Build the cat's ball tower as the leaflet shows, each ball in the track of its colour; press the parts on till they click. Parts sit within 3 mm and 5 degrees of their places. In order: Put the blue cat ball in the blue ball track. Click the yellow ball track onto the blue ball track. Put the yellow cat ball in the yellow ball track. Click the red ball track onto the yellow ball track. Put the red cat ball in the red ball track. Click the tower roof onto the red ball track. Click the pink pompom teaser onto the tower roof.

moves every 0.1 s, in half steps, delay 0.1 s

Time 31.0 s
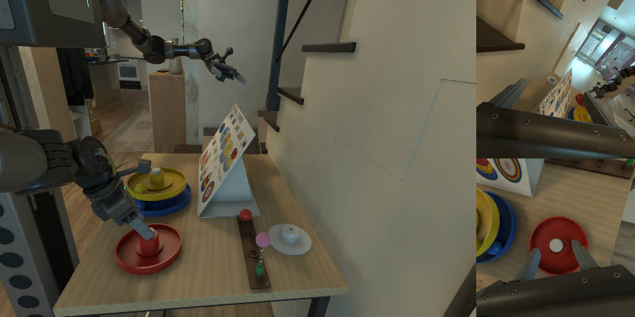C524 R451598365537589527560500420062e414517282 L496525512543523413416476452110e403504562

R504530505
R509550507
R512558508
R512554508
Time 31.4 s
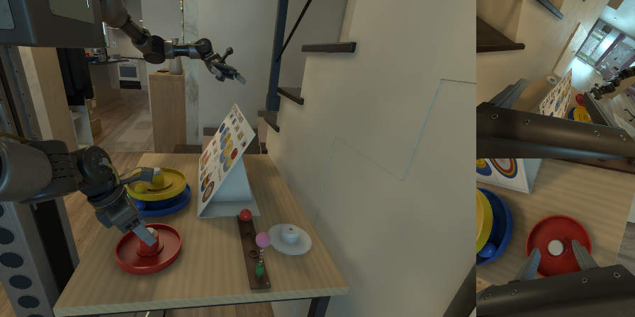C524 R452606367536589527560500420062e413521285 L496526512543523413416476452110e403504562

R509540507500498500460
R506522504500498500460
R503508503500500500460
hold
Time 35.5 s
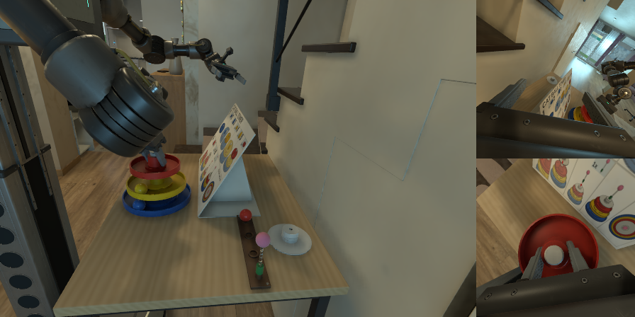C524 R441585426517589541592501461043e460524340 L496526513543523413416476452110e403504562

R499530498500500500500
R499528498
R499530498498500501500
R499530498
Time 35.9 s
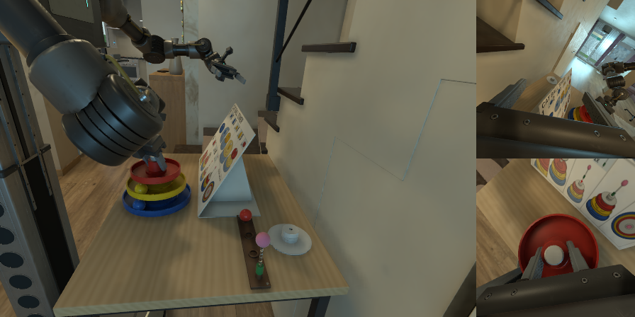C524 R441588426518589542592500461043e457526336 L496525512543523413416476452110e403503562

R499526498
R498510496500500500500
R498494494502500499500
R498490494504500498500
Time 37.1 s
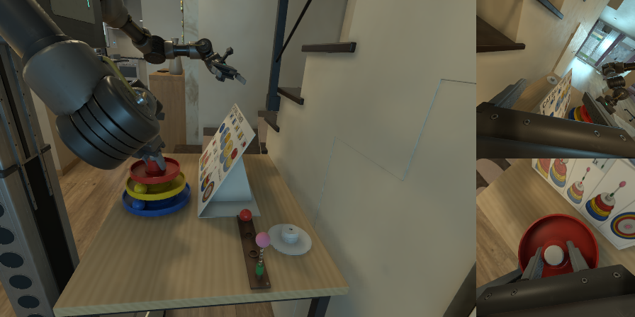C524 R441587426519588544592500461043e456526334 L497526513543523413416476452110e403504562

R500502500
R502502504498500501500
R502504504498500501515
hold
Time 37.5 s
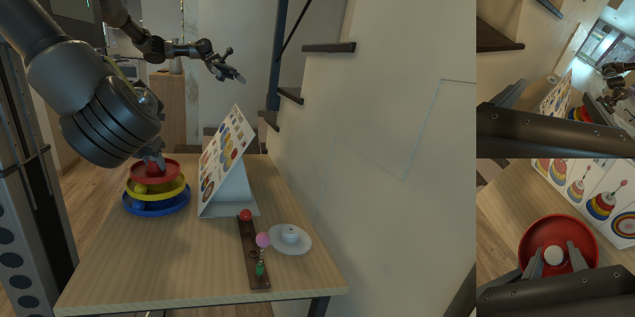C524 R441588426518589543592500461043e456526335 L497526513543523413416476452110e403504562

R500500500498500501500
hold
hold
hold
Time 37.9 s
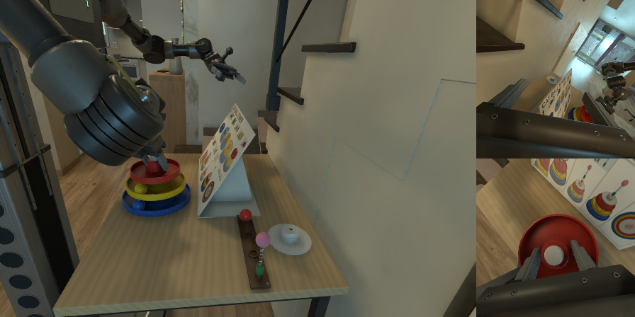C524 R441588426518589542592500461058e457526337 L496526512543523413416476452110e403504562

hold
hold
R499500498
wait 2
R498488496
R498472494
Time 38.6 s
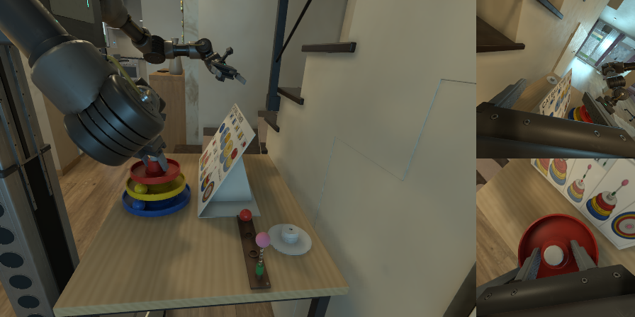C524 R441588426518589542592500461058e457526337 L496526512543523413416476452110e403504562

R496440491
R499418487501498502496e572432556
R522408469502494499500e590394529
R544422449502490499500e573394462
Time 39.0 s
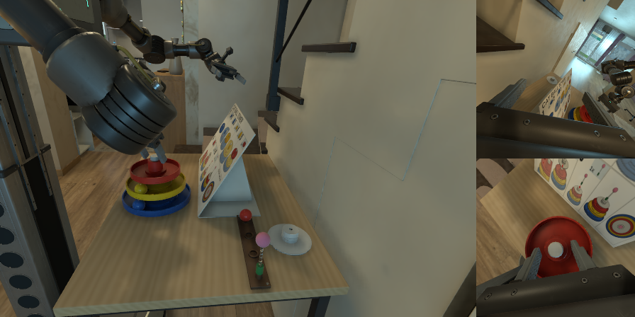C524 R440576424517589543592501461057e468515343 L496525512543523413416476452110e403504562

R565456429504488498500
R579490421504486500500
R590520416506486500500
R597530422508486499500
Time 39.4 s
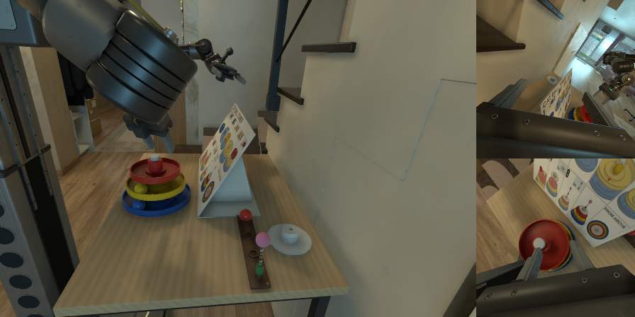C524 R450569414515588545595501467054e469508326 L497526513543522413416476452110e403504562

R600536434507486497500
R607536444507486497500
R610538453507484497500
R612538457508486499500
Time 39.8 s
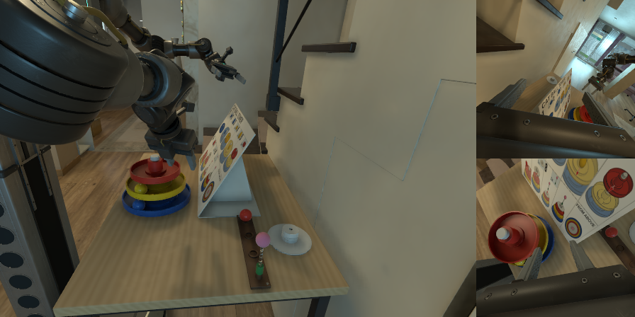C524 R469575401511586550597501477054e458505304 L496525512543523413416476452110e403504562

R613536465508486499500
R616536472507486497500
R617538483507486497500
R611544490506486498500
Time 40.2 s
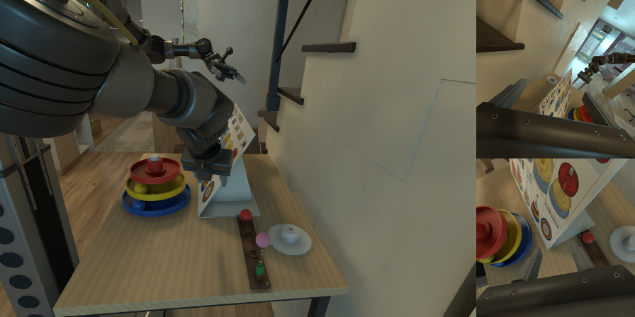C524 R493583393506583556599501488054e461503305 L496525512543523413416476452110e403504562

R598554495504490498500
R577560498504492498500
R548556501
R525542502
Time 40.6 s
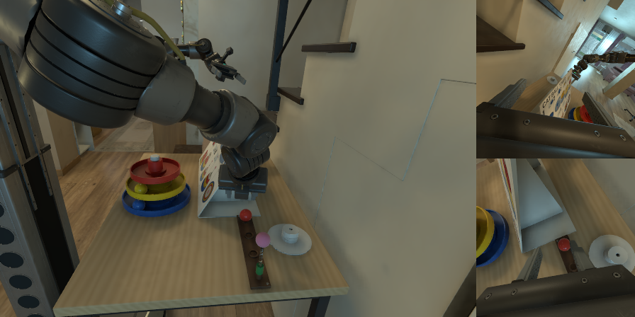C524 R510593392502581559600501495054e467506318 L497526513543523413416476452110e403504563

R506526504
R501514502
R498506501
R500504500
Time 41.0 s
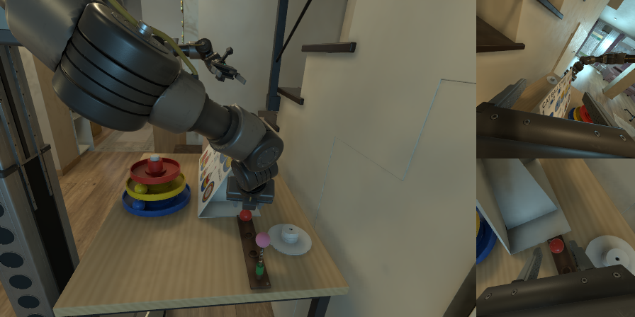C524 R512598393503581559600500495054e467508321 L496525512543523413416476452110e403504562

hold
hold
hold
R499512503
R499526507
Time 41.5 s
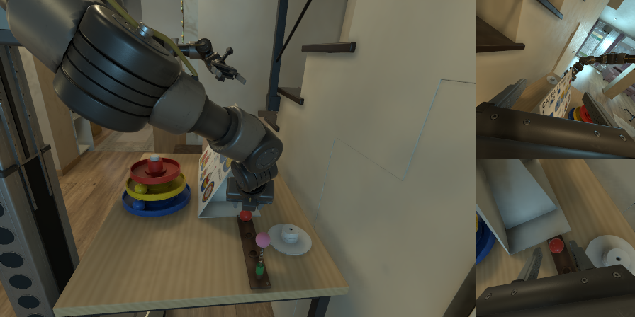C524 R512598393503581559600500495054e467508322 L496526512543523413416476452110e403504562

R499546513
R501554517497500499500
R499550518
R500534515499502498460
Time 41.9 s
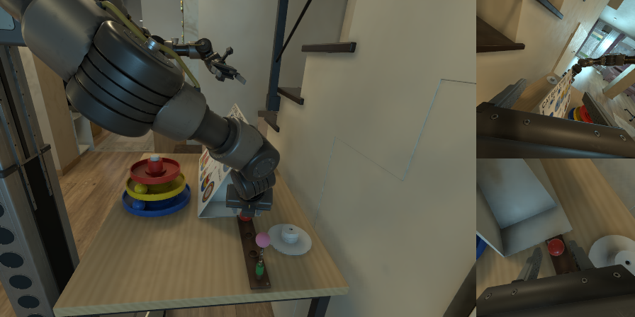C524 R512606396503581559600500495054e467512330 L496526512543523413416476452110e403504562

R499518509500502500460
R499510503500500500460
R501502502500500500464
hold
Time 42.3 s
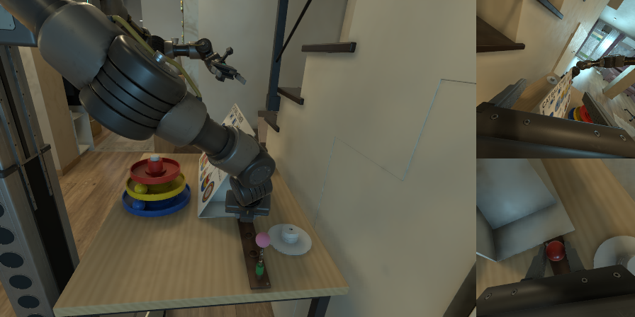C524 R512610397503581559600500495034e467514332 L496525512543523413416476452110e403504562

hold
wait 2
R500488500
R495474498
R474452489
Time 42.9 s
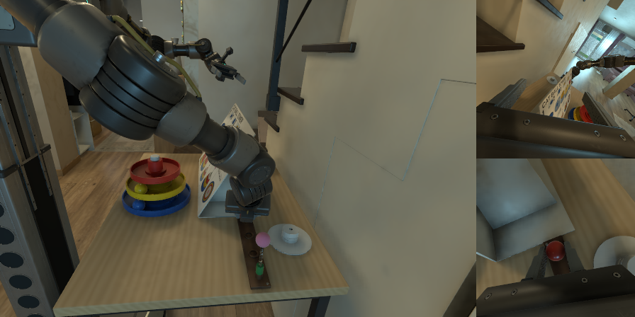C524 R512609397503581558600500494034e467514332 L496526512543523413416476452110e403504562

R446442480498504501500
R417440468496508502500
R397448461494512502500
R388458461493514503500
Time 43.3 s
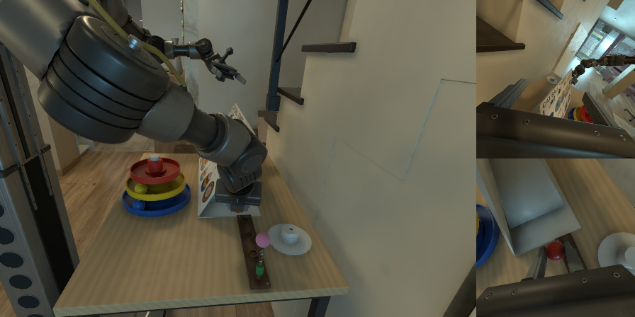C524 R501599393505582556600500491034e460509311 L496526512543523413416476452110e403504562

R384464467491514504500
R383464480491514504500
R379462492491514504500e464492450
R380462509492516501500e474500474
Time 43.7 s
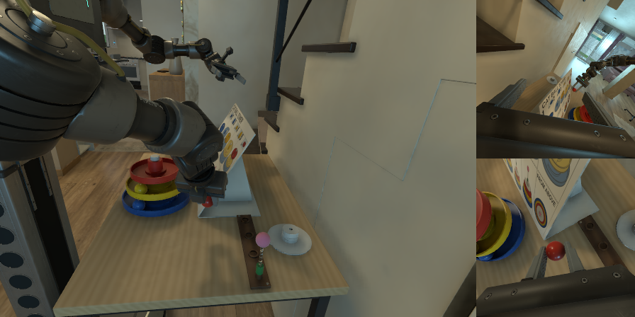C524 R482592388509585551598501482034e453508300 L496525512543523413416476452110e403504562

R385462525492516501500
R391462544491514504500
R397464559491514504500
R402466572491514504500
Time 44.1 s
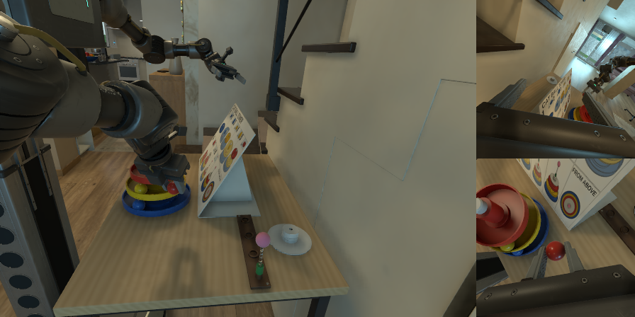C524 R460585392513588546596501472034e450509298 L496525512543523413416476452110e403504562

R409468578490514502500
R418472578492512501500
R431478573494510500500e594488701
R449490554e579468677
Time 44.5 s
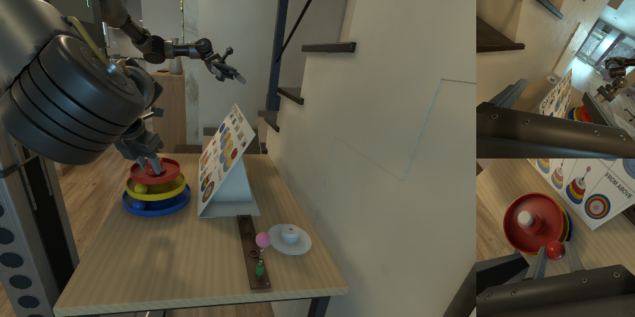C524 R441578407515591540593501463034e464516328 L496526512543523413416476452110e403504562

R467498536496502500500e560462635
R485508515e528474571
R493508505e512484528
R499506498
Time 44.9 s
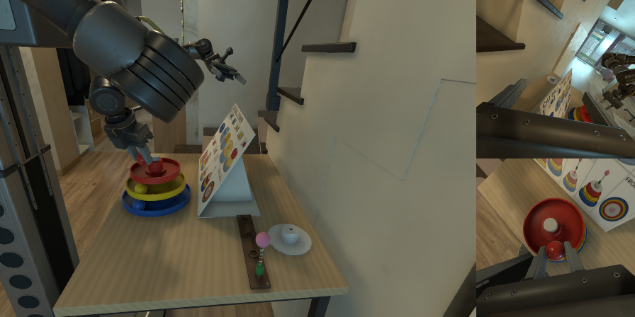C524 R435578414516591538592500461034e471511345 L496526513543522413416476452110e403504563

hold
hold
hold
R498512501
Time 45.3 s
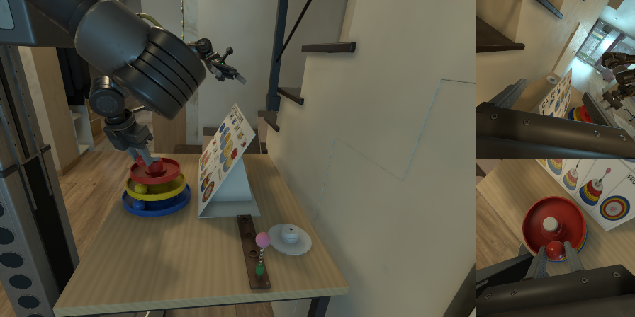C524 R435578413516591537592500461034e472510345 L496526512543523413416476452110e403504562

R497524497
R498540494
R500546494
R501542497
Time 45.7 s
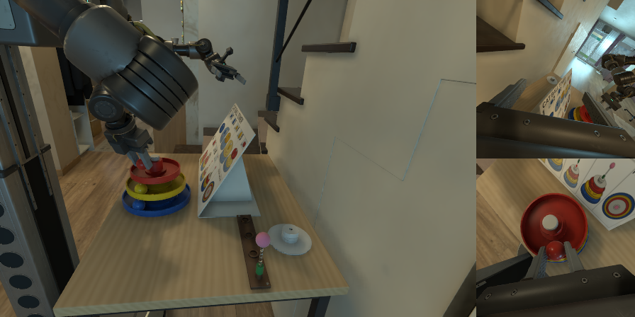C524 R435584413516592537592500461034e465517336 L496526513543523413416476452110e403504562

R499528498502500499510
R501514502
R500506500
hold
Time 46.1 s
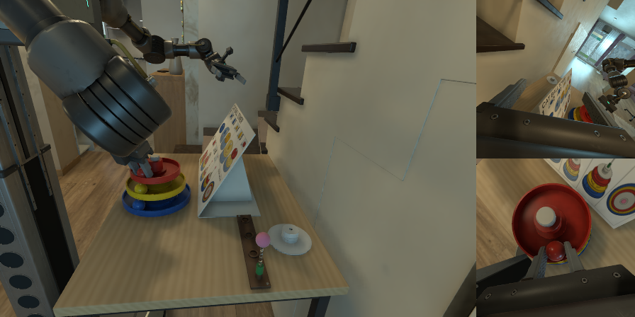C524 R435589413516591537592500461043e461520331 L496525512543523413416476452110e403504562

hold
hold
hold
hold
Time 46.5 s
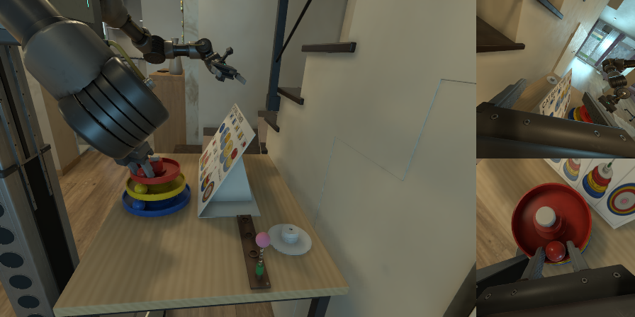C524 R435589413516591538592500461044e461520330 L496525512543523413416476452110e403504562

R498488501
R499474498
R505446496
R514430487498502501518
R543440473498508501500
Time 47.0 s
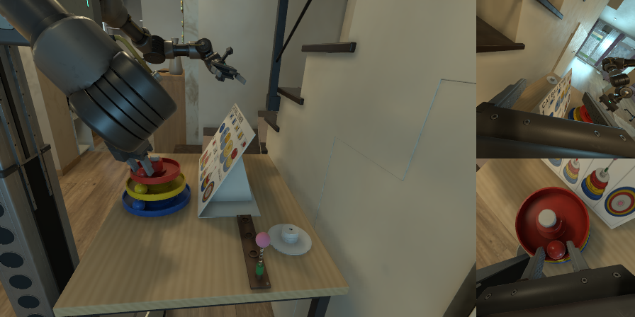C524 R435582412516591538592500461044e468514337 L496525512543523413416476452110e403504562

R573466456498516501500
R595494442500526500500
R603508437501530497500
R605520436501532497500
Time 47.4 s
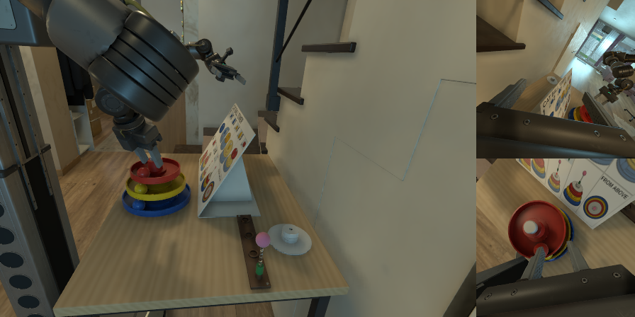C524 R449576404520591535587500450052e468507323 L496526513543522413416476452110e403504562

R608524441501530497500
R613524448501528497500e471482426
R612524452502528499500e482480447
R616524455502528499500e490482465
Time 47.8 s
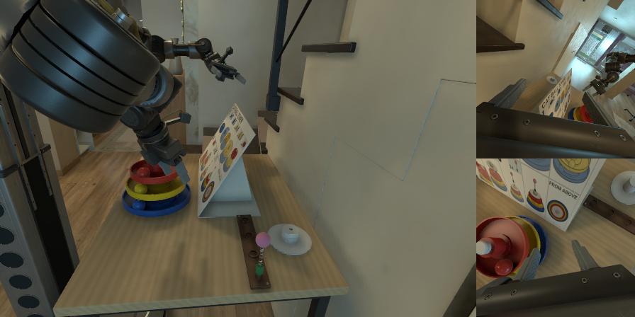C524 R466580395527591532577499436062e463505311 L496525512543523413416476452110e403504562

R615526458501528497500e494490481
R615526464501528497500e500494496
R615526469501528497500e507496506
R620524475501530497500
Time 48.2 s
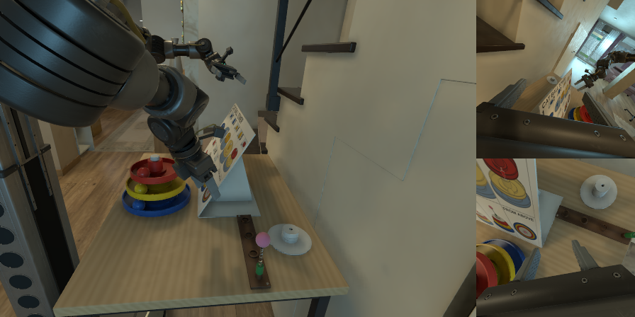C524 R491586386534590526563499422062e463502307 L496525512543523413416476452110e403504562

R620524480501528497500
R619524484501528497500
R617524485501528497500
R615524490501534497500
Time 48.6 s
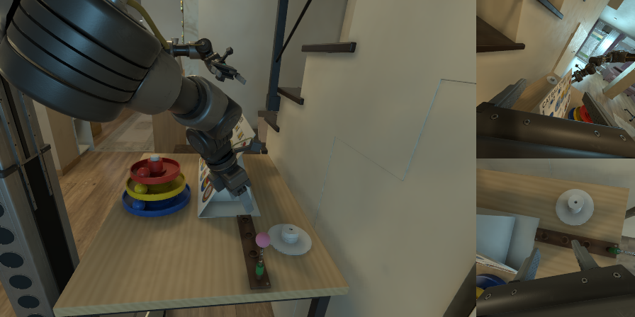C524 R510590382538590521549500413062e465502312 L496526513543523413416476452110e403504562

R609526491501534497500
R596528496501526497500
R581530496499514498500
R558526499
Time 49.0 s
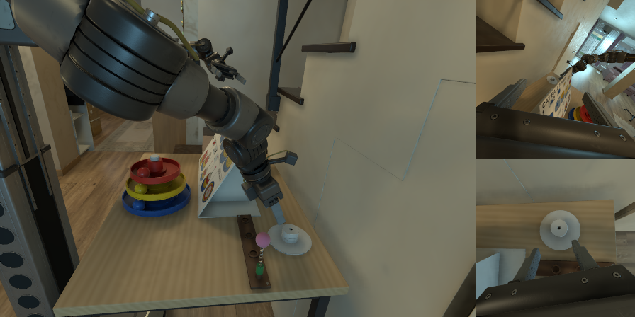C524 R533596380543589513530500405062e470505326 L496526513543523413416476452110e403504562

R535522500
R514516503
R503510503
R500506500
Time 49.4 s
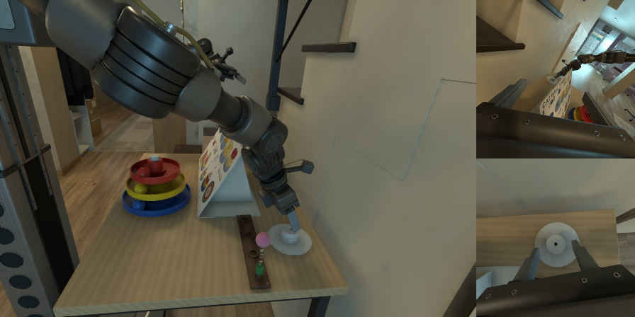C524 R540600380543589513529499404062e471507332 L496526512543523413416476452110e403504562

hold
hold
hold
R503512501
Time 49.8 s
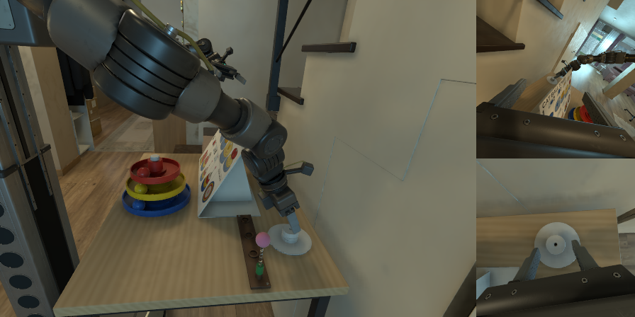C524 R540601380543589512529499404062e471507332 L496526512543523413416476452110e403504562

R506526504502500499500
R511548506
R516556506
R515552505
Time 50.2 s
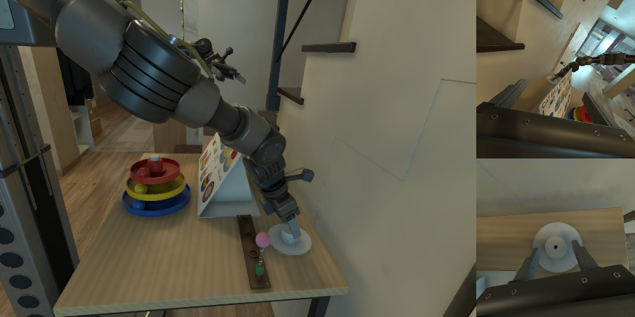C524 R542608381543589513529500404062e471511339 L496525512543523413416476452110e403504562

R513538505500500500460
R508520503500500500460
R503510501500500500460
R499502498500500500460
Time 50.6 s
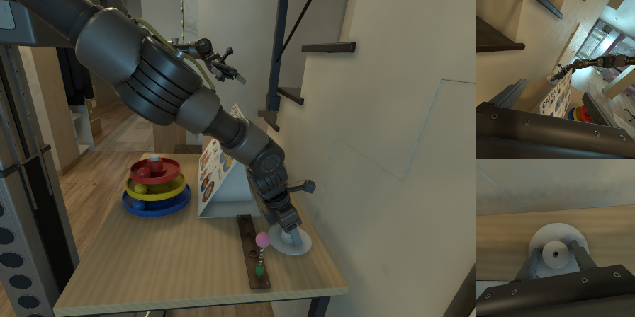C524 R543613382543589513529500404052e470513347 L496526513543523413416476452110e403504562

R497502499500500500460
R498500501500500500490
R500500500500500500490
R500500500500500500490
hold
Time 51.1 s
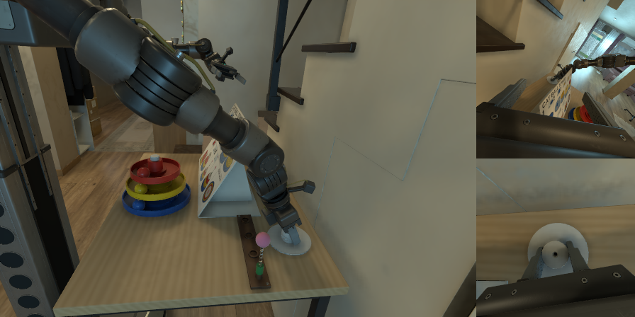C524 R543613382543589513529500404043e470513347 L496526513543523413416476452110e403504562

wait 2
R499490498
R495476498
R474456494
R447444488502498499500
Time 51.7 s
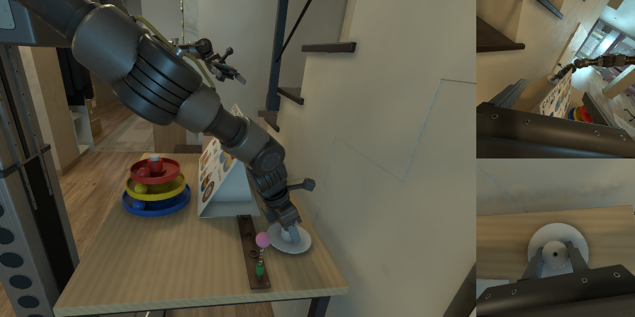C524 R542609381543589513529500404043e470511341 L497526513543523413416476452110e403504562

R420440480502492499500
R401444477502486499500
R390452475501480502500
R383458476501478502500
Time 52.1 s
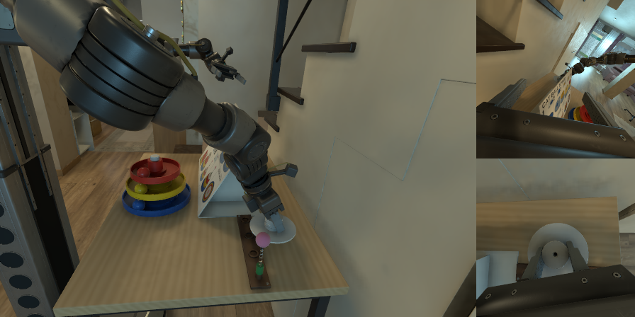C524 R525599377543589517536500407043e466507318 L496525512543523413416476452110e403504562

R385462479501478502500
R382466483500480500500
R381464492500478500500e467478433
R380462499500478500500
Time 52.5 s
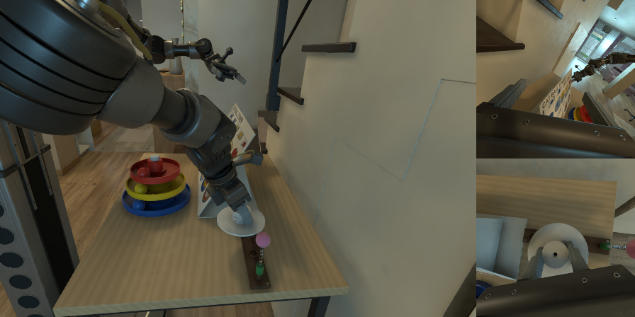C524 R503592374540589522548500412043e459503302 L496526512543523413416476452110e403504562

R386460513501478502500
R385460525501478502500
R391460540500480500500
R393458550500478500500
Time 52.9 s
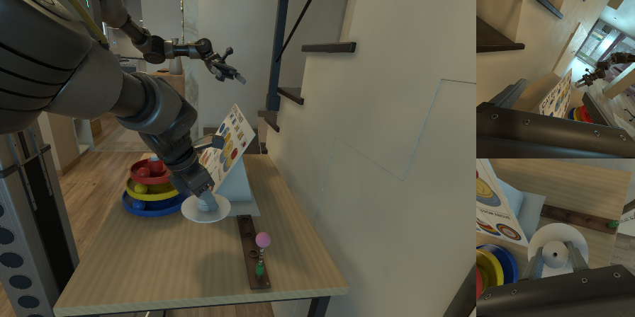C524 R482584378537589528560500420043e455501296 L496525512543523413416476452110e403504562

R401458564500480500500
R409460571501478502500
R416460583501478502500e566504598
R423462591498478501500e588496636
